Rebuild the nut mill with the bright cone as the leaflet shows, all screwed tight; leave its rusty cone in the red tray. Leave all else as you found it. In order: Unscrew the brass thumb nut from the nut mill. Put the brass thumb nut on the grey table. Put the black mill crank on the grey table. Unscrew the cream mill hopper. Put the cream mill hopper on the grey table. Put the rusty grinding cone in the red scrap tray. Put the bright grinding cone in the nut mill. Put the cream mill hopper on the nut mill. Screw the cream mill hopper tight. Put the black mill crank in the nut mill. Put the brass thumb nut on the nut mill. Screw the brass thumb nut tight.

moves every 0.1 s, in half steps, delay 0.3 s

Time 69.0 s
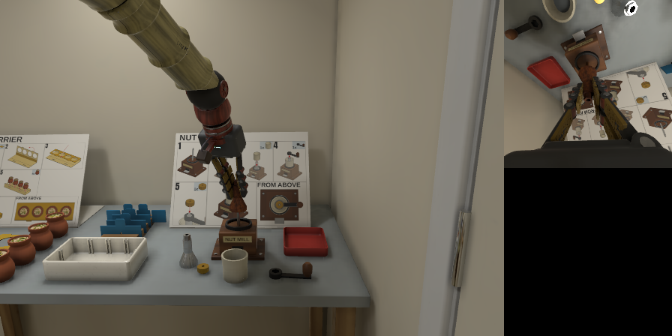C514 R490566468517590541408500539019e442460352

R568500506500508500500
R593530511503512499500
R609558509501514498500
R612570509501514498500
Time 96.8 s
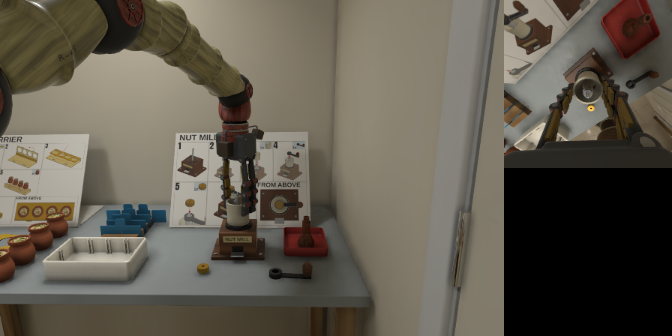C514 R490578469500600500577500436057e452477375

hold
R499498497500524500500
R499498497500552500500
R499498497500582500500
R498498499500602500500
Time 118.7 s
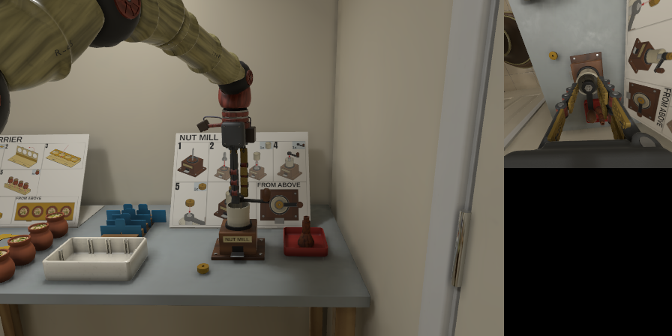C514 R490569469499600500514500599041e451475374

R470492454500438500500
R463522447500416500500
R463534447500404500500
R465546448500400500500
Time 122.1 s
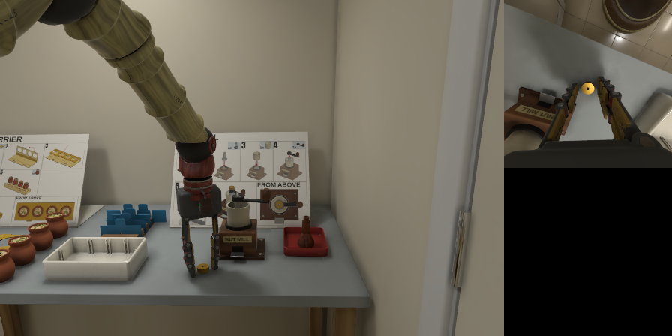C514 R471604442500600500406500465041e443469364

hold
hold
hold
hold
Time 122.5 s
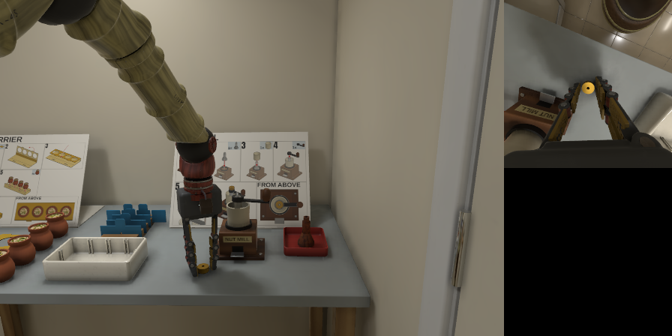C514 R471604442500600500406500465026e443469364

hold
R502498497500500500490
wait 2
R499498497
hold
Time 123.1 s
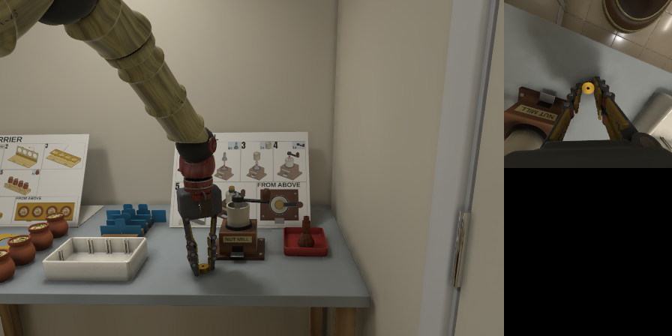C514 R471604442500600500406500465025e443469364

hold
R501482498
R503466499500494500500
R510442511500468500500
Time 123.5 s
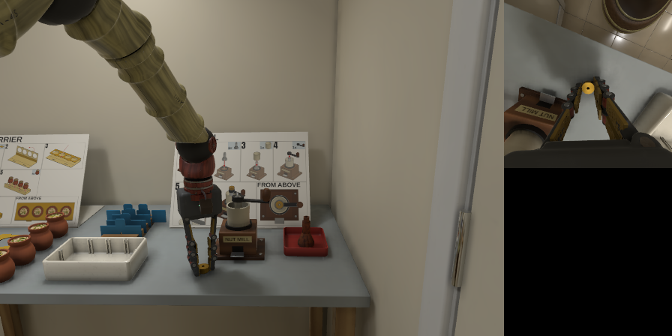C514 R471604442500600500406500465025e443469364

R516428520500440500500
R524418530500414500500
R529422533500400500500
R531424537500394500500
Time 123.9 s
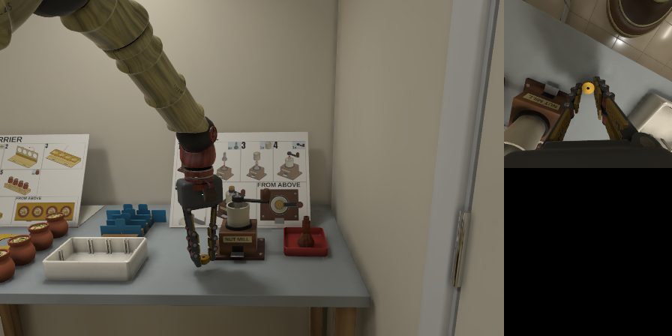C514 R472596444500600500413500451025e443467362

R531428540500392500500
R533428541500390500500
R533430541500390500500
R535432545501392498500
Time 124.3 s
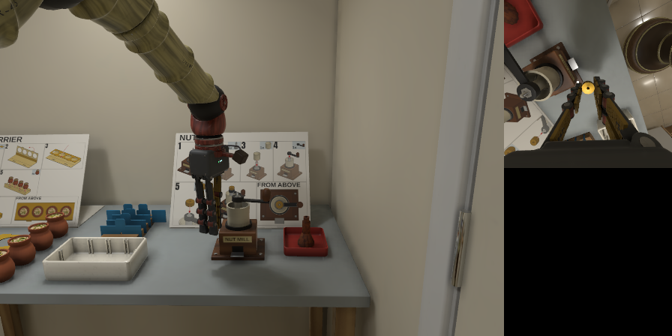C514 R477581451499600500465499406025e444465362

R535436545501394498500
R535446545500408500500
R534460544500428500500
R525484531502456501500
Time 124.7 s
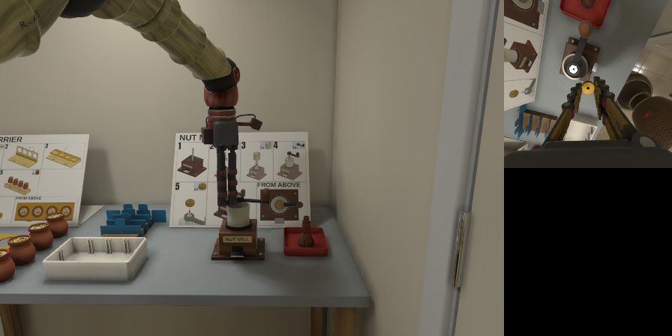C514 R484567460500600499541499409025e447467366

R515504517503480499500
hold
R501500498
R499496497500500500500
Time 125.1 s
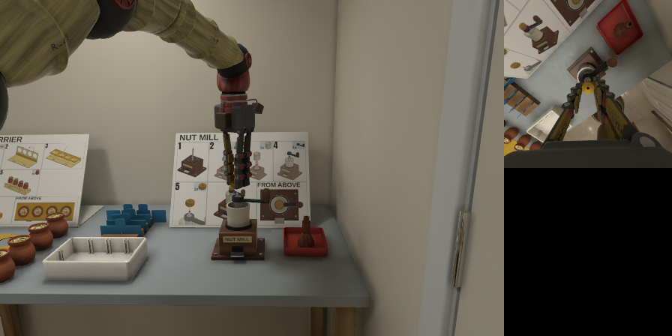C514 R491562469500600499577500436025e451473373

hold
hold
hold
hold
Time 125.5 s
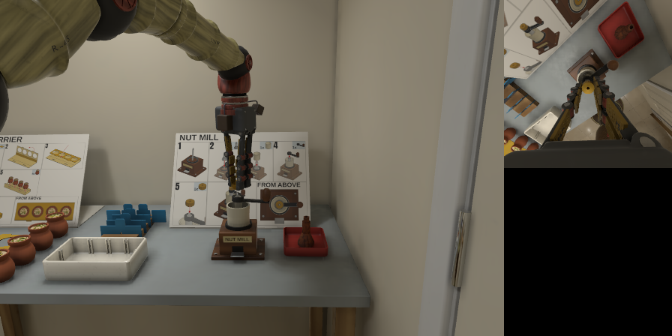C514 R491562469500600499577500436025e451473373

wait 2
R499498497
R499502497
R498504496
R498506496503500499500
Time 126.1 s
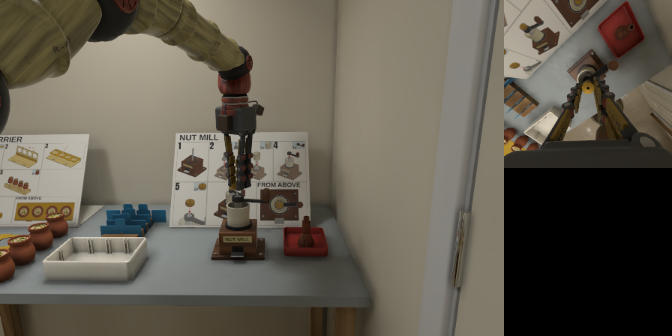C514 R491562469500600499577500436025e451473373

R499506497
R501506496
R501508496
R499508497
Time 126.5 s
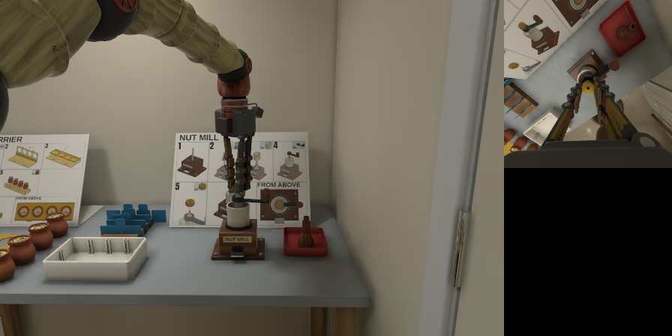C514 R490564469500600500577500436025e451473373

R499504497
hold
hold
R499500497499524502500
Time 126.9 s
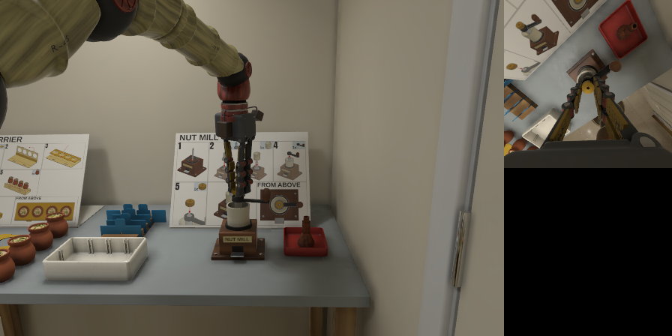C514 R491566469500600501577500436025e451473373

R499500497499552502500
R499500497500582500500
R499500497500602500500
R499500497500612500500
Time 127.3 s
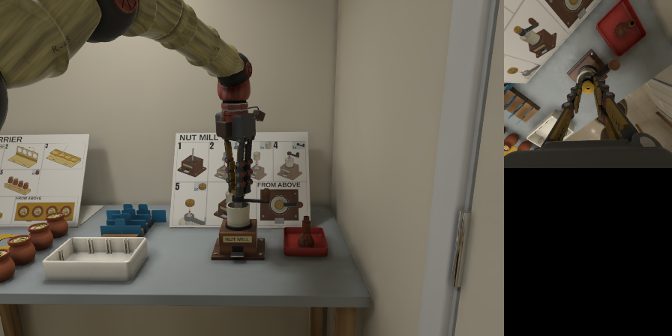C514 R491566469500600500565500424025e451474373

R499500497501614503500
R499500497502614501500
R499500497502616501500
R499500497500614500500
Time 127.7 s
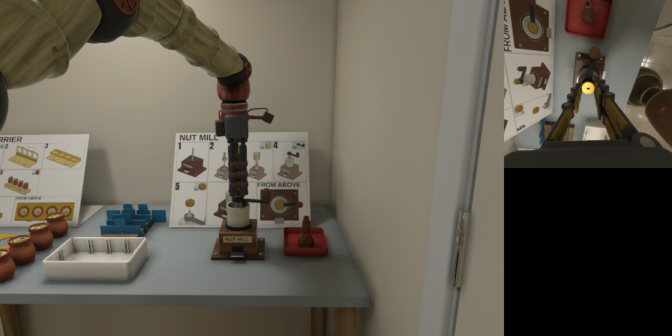C514 R491566469501600500506500400025e451474373

R499500497502614501500
R501500498502614501500
R501500498502616501500
R501500498500614500500
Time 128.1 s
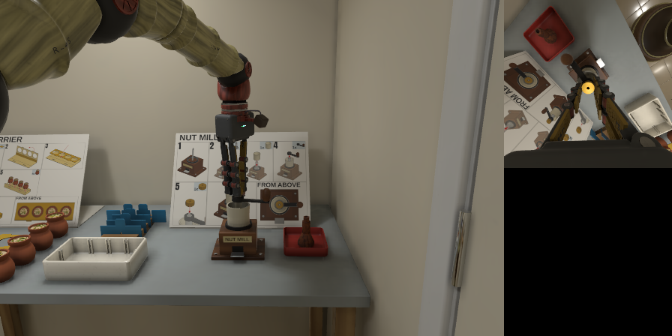C514 R491566469501600500431500427025e451474374

R501500498500614500500
R501500498502614501500
R501500498502614501500
R501500498502614501500
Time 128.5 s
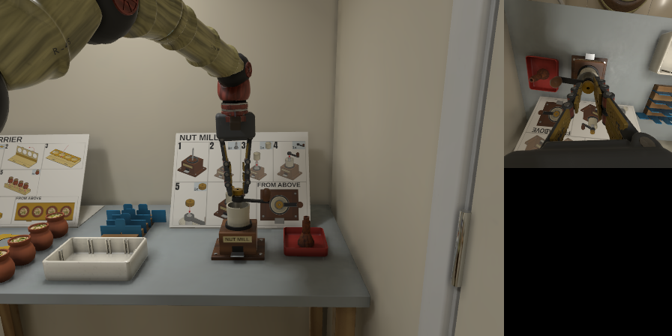C514 R491566469500600499400500500025e451474374

R501500498502616501500
R502500497502616501500
R502500497502614501500
R502500497502614501500
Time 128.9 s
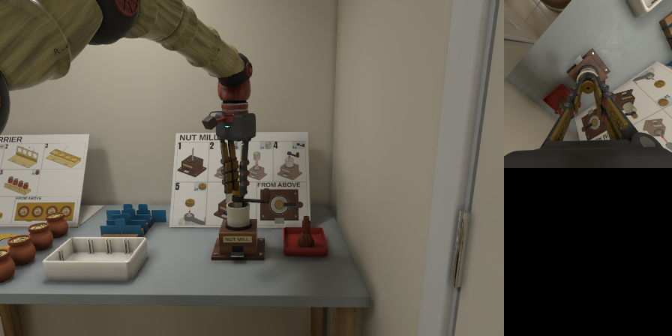C514 R490566469500600499439501579025e451474374

R502500497501614498500
R502500497501614498500
R502500497500614500500
R502500497502614501500
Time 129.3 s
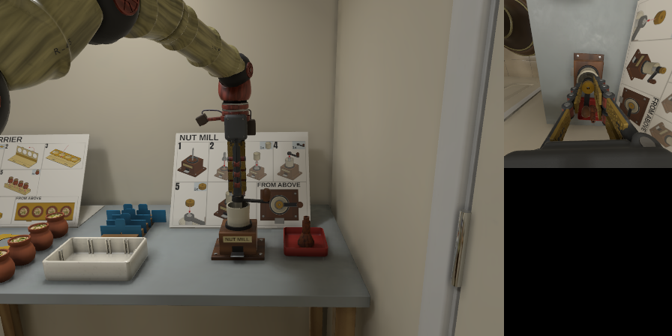C514 R490566469500600500515501599025e451474374

R501500496503616499500
R501500496500616500500
R501500496500612500500
R501500496500594500500
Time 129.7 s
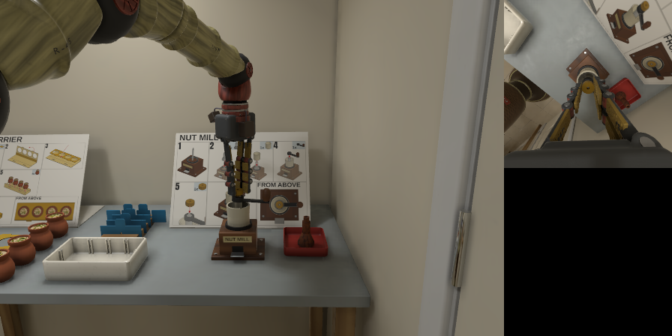C514 R490566469499600500576500565025e451474374

R501500496500570500510
R501500496500540500508
hold
hold
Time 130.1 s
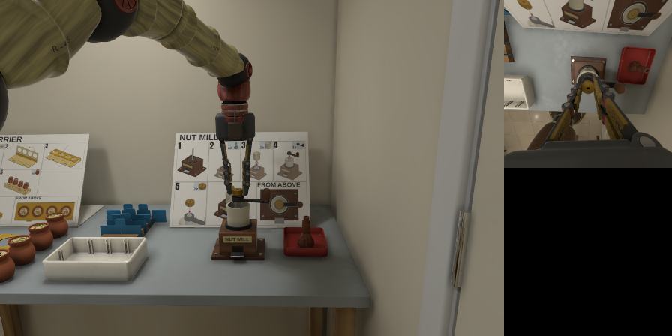C514 R490566469500600501600500499025e451474373

hold
hold
R501496498500496500500
R501496498500474500500
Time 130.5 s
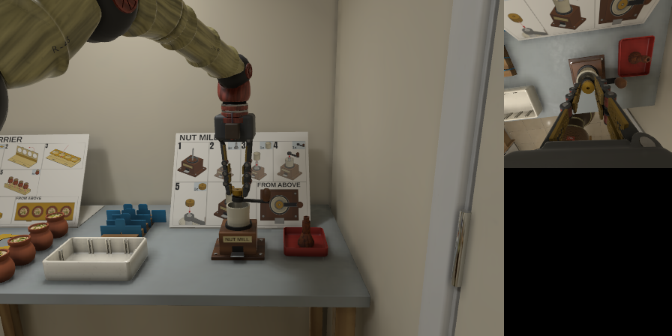C514 R490567469500600500599500487033e451474373

R501496498500448500500
R499496497500418500500
R499496497500396500500
R499496497500386500500
